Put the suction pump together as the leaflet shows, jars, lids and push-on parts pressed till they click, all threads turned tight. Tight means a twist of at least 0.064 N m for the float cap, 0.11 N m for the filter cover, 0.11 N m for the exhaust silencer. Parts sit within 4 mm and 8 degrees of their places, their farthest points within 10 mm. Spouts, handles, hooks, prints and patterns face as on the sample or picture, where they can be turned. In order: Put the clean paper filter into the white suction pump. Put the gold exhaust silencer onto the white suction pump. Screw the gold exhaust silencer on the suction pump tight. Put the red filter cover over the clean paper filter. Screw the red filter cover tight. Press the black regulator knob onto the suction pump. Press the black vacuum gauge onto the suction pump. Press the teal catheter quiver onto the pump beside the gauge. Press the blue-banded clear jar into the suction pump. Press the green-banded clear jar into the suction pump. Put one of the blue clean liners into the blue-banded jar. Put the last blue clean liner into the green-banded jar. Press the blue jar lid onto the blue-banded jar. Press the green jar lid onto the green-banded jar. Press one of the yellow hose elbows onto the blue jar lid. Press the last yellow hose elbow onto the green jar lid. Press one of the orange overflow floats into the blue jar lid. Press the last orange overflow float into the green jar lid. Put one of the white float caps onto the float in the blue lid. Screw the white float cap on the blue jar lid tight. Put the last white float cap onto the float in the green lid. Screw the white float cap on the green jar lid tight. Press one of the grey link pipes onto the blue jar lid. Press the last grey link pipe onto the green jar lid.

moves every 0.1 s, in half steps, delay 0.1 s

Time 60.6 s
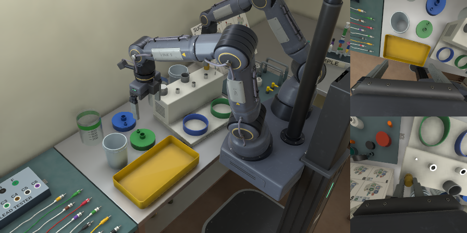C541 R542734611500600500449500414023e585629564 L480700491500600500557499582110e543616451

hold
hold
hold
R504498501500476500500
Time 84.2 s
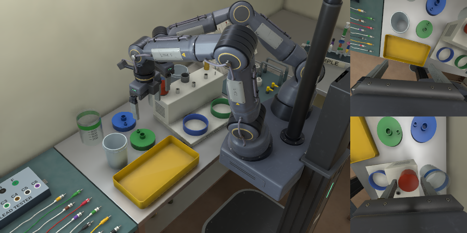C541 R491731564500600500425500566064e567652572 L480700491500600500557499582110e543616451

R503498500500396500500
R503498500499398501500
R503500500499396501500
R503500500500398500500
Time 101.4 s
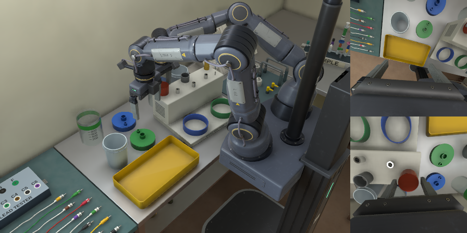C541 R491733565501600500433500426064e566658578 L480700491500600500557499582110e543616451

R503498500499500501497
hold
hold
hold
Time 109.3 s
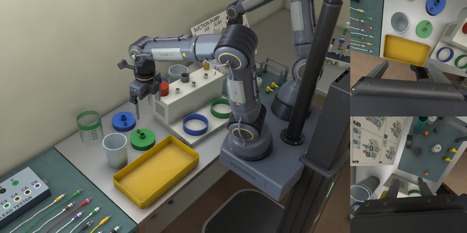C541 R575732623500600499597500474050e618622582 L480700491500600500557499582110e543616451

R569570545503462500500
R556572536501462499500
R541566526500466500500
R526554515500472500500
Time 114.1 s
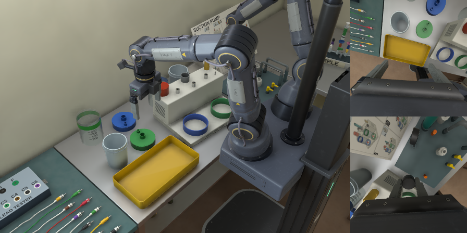C541 R567735613501600500599499484034e613622579 L480700491500600500557500582110e543616451

R431458436500518500500
R436466440499518501500
R452480455499518501500
R468494469500516500500
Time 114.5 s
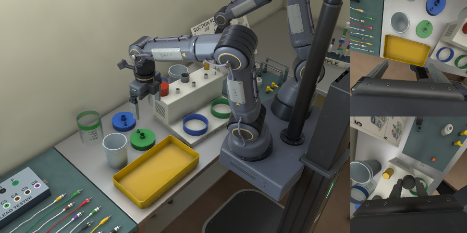C541 R554728600500600500596500471034e608620572 L480700491500600500557499582110e543616451

R485506484500512500500
R494514492
R500524497
R501528501
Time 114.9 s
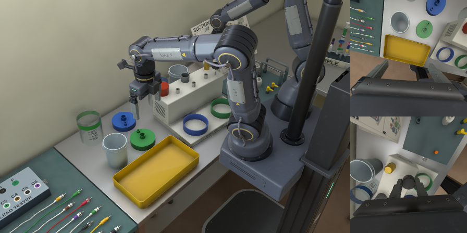C541 R551731598501600500594499466034e604621571 L480700491500600500557499582110e543616451

R503518500
hold
hold
hold
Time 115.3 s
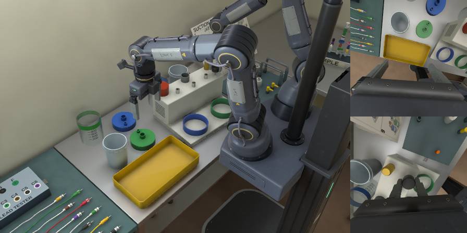C541 R551733598500600500594500466034e603622572 L480700491500600500557499582110e543616451

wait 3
R501502501
R501508501
R503514500
R503516500
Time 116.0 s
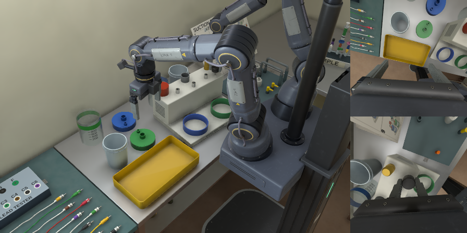C541 R551735598501600500594499466034e602623572 L480700491500600500557499582110e543616451

R503510500
hold
hold
hold
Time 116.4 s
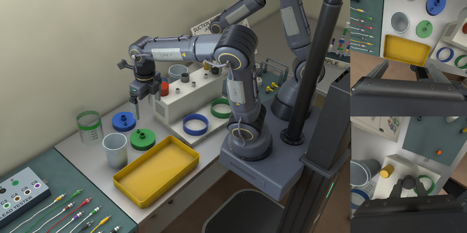C541 R551737598501600500594499466034e601623573 L480700491500600500557499582110e543616451

R503512500
R503524500
R501528501
R501530501
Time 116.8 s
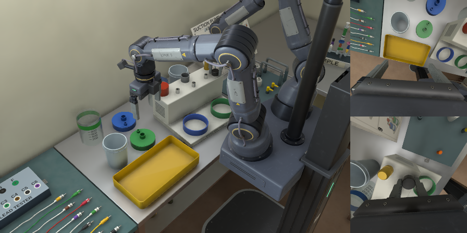C541 R551739598500600500594500466034e600624573 L480700490500600501557499582110e543616451

R501532501
hold
hold
R503530500500502500500
hold
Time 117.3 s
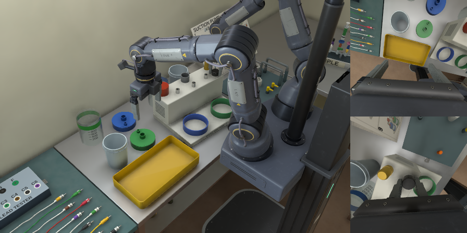C541 R551739598500600500594500466034e599624573 L481700490500600501557499582110e543616451

hold
R503520500
R503512500
R503504500
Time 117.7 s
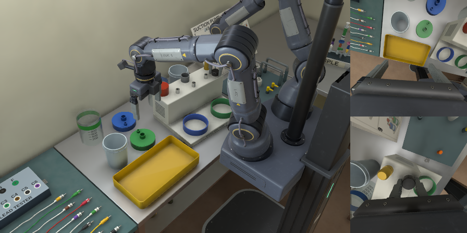C541 R551739598500600500594500466034e600624573 L480700490500600500557499582110e543616451

R503498500
R503496500
hold
hold
R501496499500500500516
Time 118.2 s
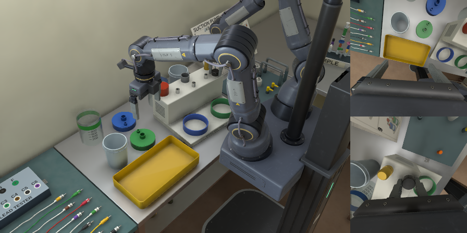C541 R551739598500600500594500466034e600624573 L480700491500600500557499582110e543616451

hold
hold
hold
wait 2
R503498500
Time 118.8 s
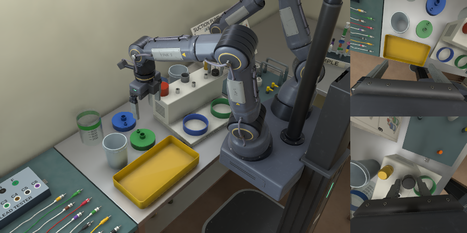C541 R551738598500600500594500466050e600624573 L480700491500600500557499582110e543616451

hold
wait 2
R503482500
R503464500
R503464500500498500500
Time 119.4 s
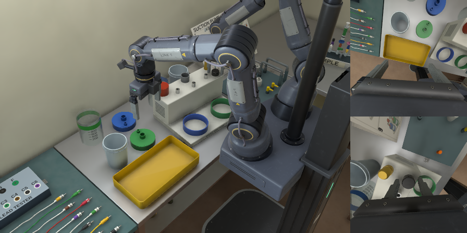C541 R551736598500600500594500466050e602622572 L480700491500600500557499582110e543616451

R503470500500496500516
R501472501500488500500
R504472504500480500500
R510470509500472500500
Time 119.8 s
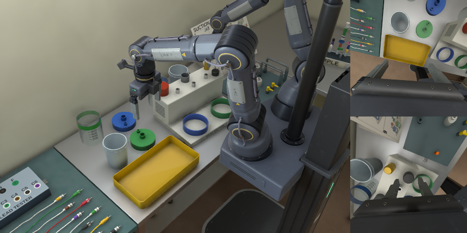C541 R551729598500600500596500472064e606621571 L480700491500600500557499582110e543616451

R514468515500466500500
R520472526500462500500
R525478535500462500500
R531486544500464500500
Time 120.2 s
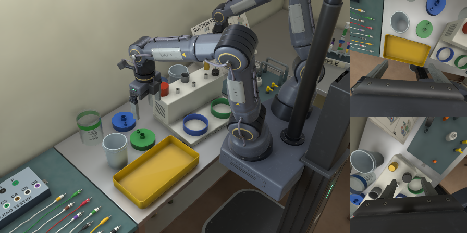C541 R554723603500600500600500498066e613620574 L480700491500600500557499582110e543616451

R538494550500464500500
R542502558500464500500
R545508564500464500500
R548516569500462500500
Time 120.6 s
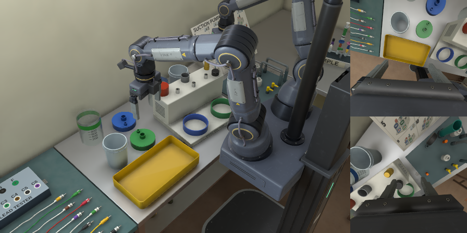C541 R562723615500600500597500525066e618621580 L480700491500600500557499582110e543616451

R548522569500464500500
R548528569500464500500
R546532565500462500500
R543536560501462501500
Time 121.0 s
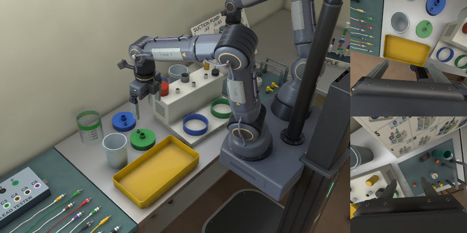C541 R572728630500600499586500551066e620625587 L480700491500600500557499582110e543616451

R542540556501462501500
R537542549501462499500
R528542538501464499500
R520540529500466500500
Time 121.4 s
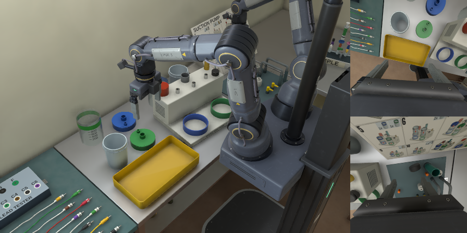C541 R580737642500600500568500573066e620631596 L480700491500600500557499582110e543616451

R514536518501470501500
R509526511501478501500
R506522505500484500500
R503526503
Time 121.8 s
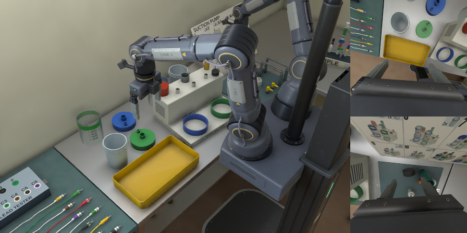C541 R583744646500600500552500585066e620634600 L480700491500600500557499582110e543616451

R503534500500498500500
R503536500
R501530499
R501518499
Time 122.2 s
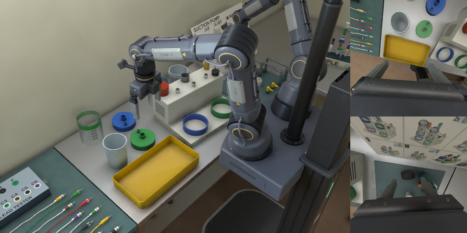C541 R583752646500600500550500586066e618638603 L480700491500600500557500582110e543616451

hold
hold
hold
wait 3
R500518497500498500500
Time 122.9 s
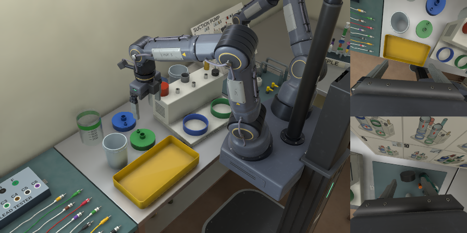C541 R583753646500600500550500586066e618638604 L480700491500600500557500582110e543616451

R500536494500496500500
R501544496500496500500
R501542499
R501536499
